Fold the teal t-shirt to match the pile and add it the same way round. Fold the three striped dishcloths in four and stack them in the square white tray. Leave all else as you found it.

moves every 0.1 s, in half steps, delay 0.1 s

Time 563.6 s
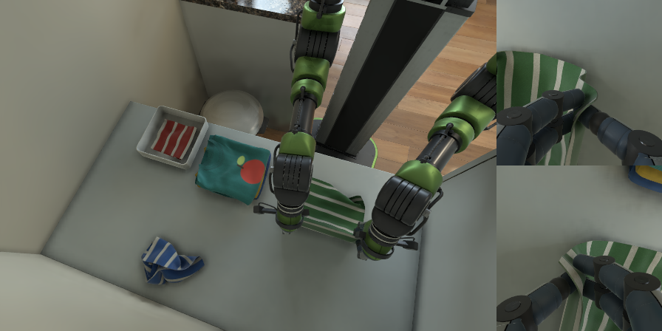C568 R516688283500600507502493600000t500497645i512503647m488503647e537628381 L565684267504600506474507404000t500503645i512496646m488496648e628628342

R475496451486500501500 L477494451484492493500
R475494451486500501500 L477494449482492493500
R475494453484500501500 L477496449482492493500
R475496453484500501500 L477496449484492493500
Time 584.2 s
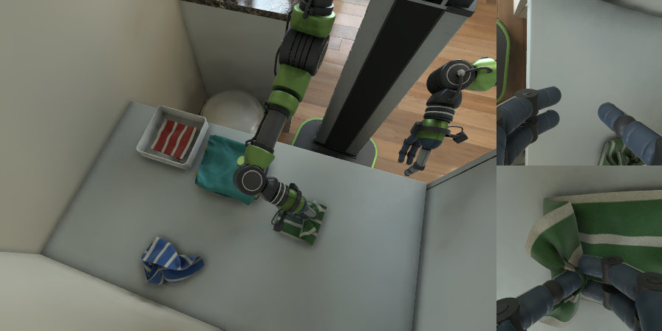C568 R531698287543589483417546532000t500494641i512507644m488507644e528625375 L604677318488591459474458413033t500525646i512476647m488475647e698612355

R488512507
hold
hold
R500500502
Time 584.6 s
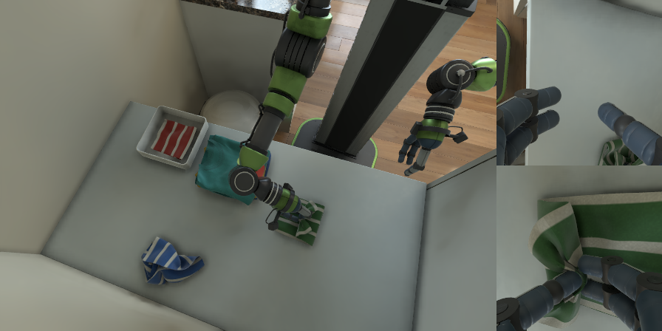C568 R529700288546587482419550531000t500494641i512507644m488507644e526624373 L604677318488591459474458413033t500525646i512476647m488475647e698612355

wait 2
R496500502500500496500
R492502504
R488502507498502494500
R488502507498502494500
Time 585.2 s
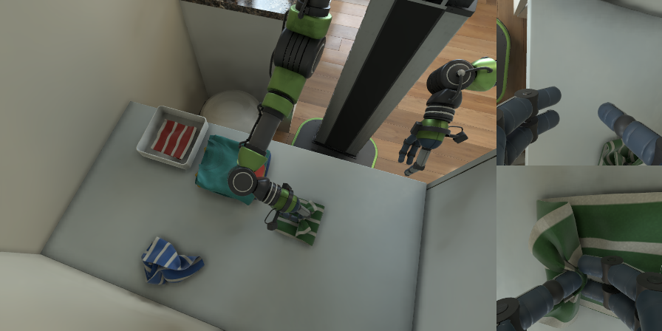C568 R528700288547586482420551531000t500494641i512507644m488507644e525624372 L604677318488591459474458413033t500525646i512476647m488475647e698612355

R490500507
R494500504
hold
hold
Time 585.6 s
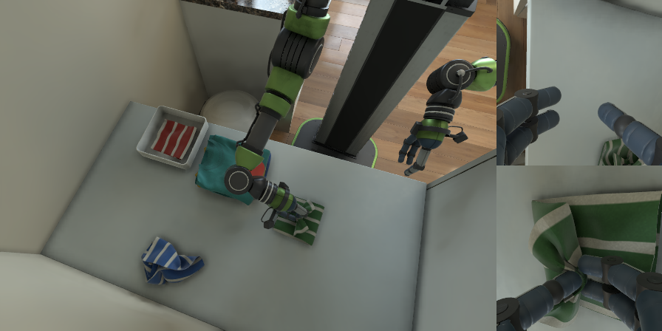C568 R527700288549585481421553531000t500494641i512507644m488507644e524623372 L604677318488591459474458413033t500525646i512476647m488475647e698612355

hold
R498498502t500517491i500486494m500485494
R494498504t500506498i500495498m500495498
R492498504t500492503i500506502m500506502
R490500507t500488503i500509502m500510502
R490500507t500485503i500513502m500513502
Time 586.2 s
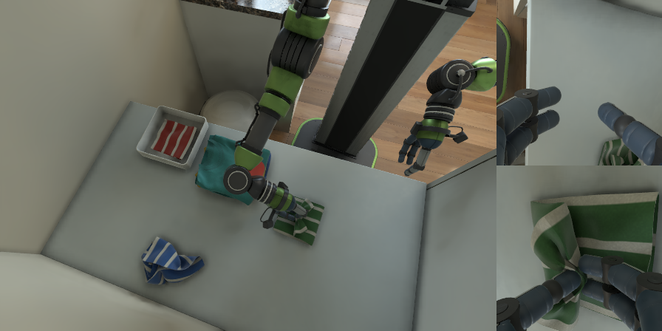C568 R526700289549585481421553531000t500492642i512509645m488509645e523623371 L604677318488591459474458413033t500525646i512476647m488475647e698612355

R490500507t500492502i500508501m500508501
R490498505t500495501i500506501m500505501
R490498505t500497500i500503500m500503500
R486496507t500498500m500502500
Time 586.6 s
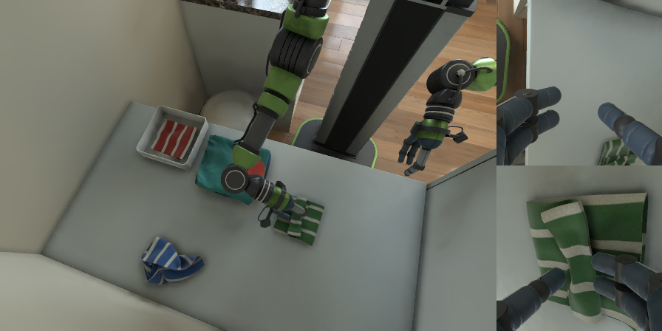C568 R525701289549585481421553531023t500479645i512520646m488520647e523623371 L604677318488591459474458413033t500525646i512476647m488475647e698612355

R482494509t500498500i500502500m500502500
R479492511
R477492511
R477490511t500499500i500501500m500501500
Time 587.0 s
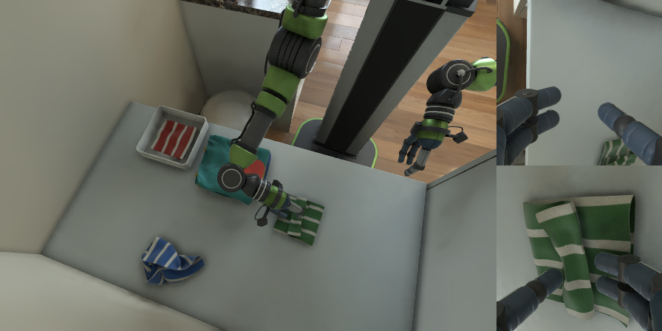C568 R522700290549585480421553531028t500477645i512522647m488522647e522623372 L604677318488591459474458413033t500525646i512476647m488475647e698612355

R477490511t500497500i500503500m500503500
R479486509502500506500
R484480509505502514500t500496500i500504500m500504500
R488470509509508523500t500495500i500505500m500505500
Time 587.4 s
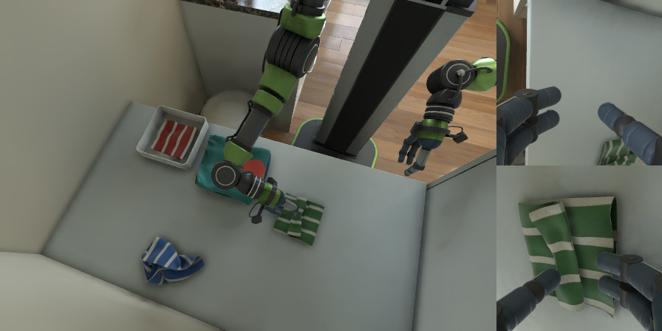C568 R518699291549585481421553531033t500474645i512524647m488524647e521623372 L604677318488591459474458413033t500525646i512476647m488475647e698612355

R494460508514516531500
R501454512518524535500t500498500
R507452516518530535500t500497500i500504500m500504500
R509460520518536533500t500497500
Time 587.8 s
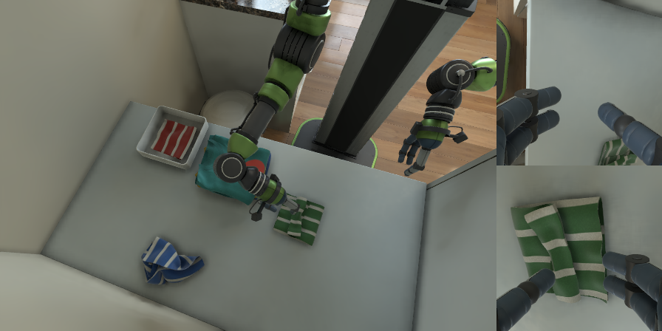C568 R516694293535592484417539540042t500470645i512529647m488529647e527626379 L604677318488591459474458413033t500525646i512476647m488475647e698612355

R511468521518540529500
R511478521517544523500
R513486519515546519500
R515490519515548515500
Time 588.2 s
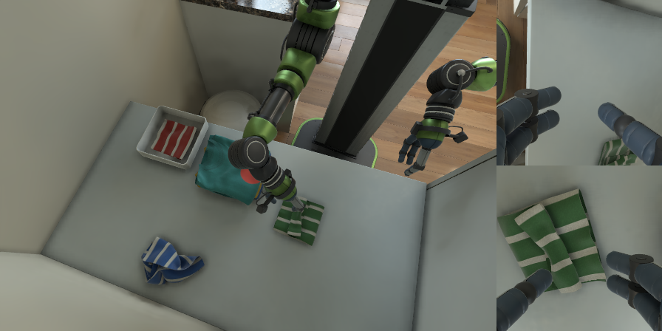C568 R518689295516598489422520559047t500467645i512532647m488532647e534629388 L604677318488591459474458413033t500525646i512476647m488475647e698612355

R517492517515548513500
R519494517515548513500
R519496515515546513500
R517496513511540511500
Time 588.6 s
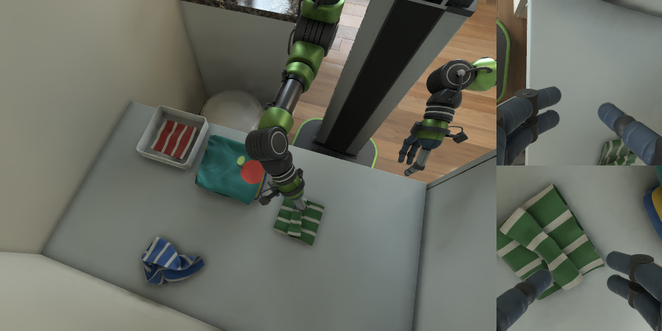C568 R520687298506600494438508578047t500467645i512532647m488532647e538630395 L604677318488591459474458413033t500525646i512476647m488475647e698612356

R515496509507532510500
R508498506504520506500
hold
hold
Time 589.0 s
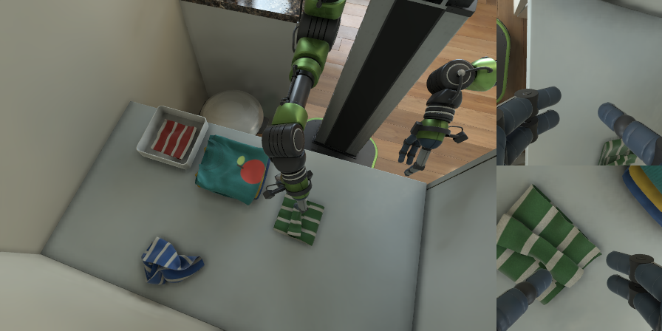C568 R522687300500600499454501589047t500467645i512532647m488532647e540631398 L604677318488591459475458413033t500525646i512476647m488475647e698612356

hold
hold
R504500498502496502500t500496500i500504500m500504500
R508500492504490504500t500490500i500510500m500510500
R513500481509480510500
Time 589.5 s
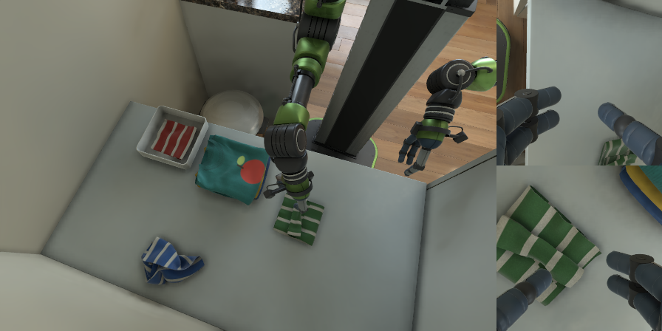C568 R522687300500600500455500589049t500466645i512532647m488532647e540631398 L604677318488591459474458413033t500525646i512476647m488475647e698612356

R518500473513470513500
R520502465515462517500
R522504463517458519500
R522506463517458519500
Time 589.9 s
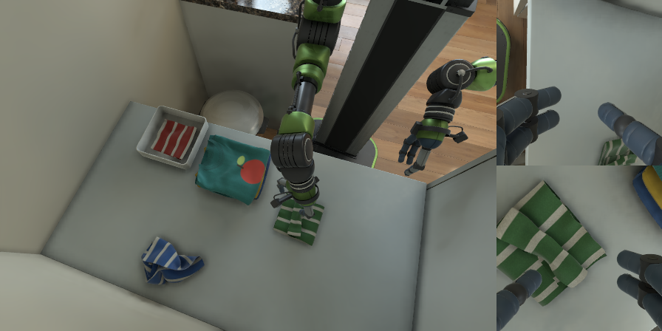C568 R524688296493600505444492582066t500458645i512541647m488541647e539630392 L604677318488591459475458413033t500525646i512476647m488475647e698612356

R522508467517456519500
R518510471517456519500
R517510475517456519500
R513512479519456519500
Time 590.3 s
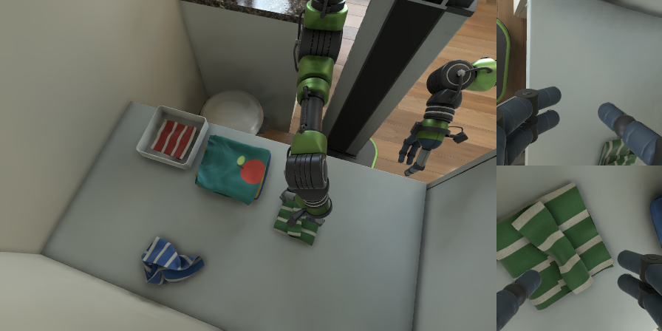C568 R527689291481597511428478566067t500457645i512541647m488541647e538628381 L604677318488591459474458413033t500525646i512476647m488475647e698612355

R511514483519456521500
R509516487517458519500
R508516492515462517500
R504520498511474511500
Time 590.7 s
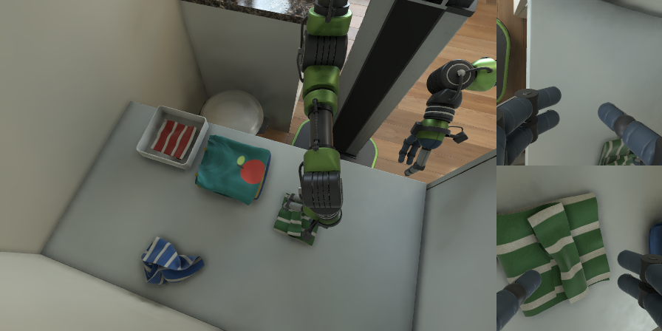C568 R529691287467593515418464545067t500457645i512541647m488541647e539626373 L604677318488591459475458413033t500525646i512476647m488475647e698612355

R502522500506484508500
R498528504
R496530502
R496528502
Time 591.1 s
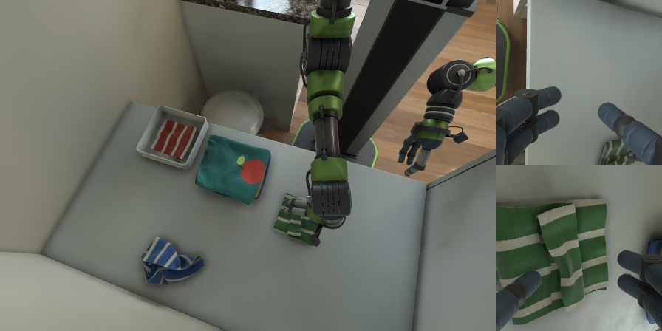C568 R529695287460591515416458533067t500457645i512541647m488541647e540624370 L604677318488591459475458413033t500525646i512476647m488475647e698612355

R496522502
R494514504
R490506507
R482502509
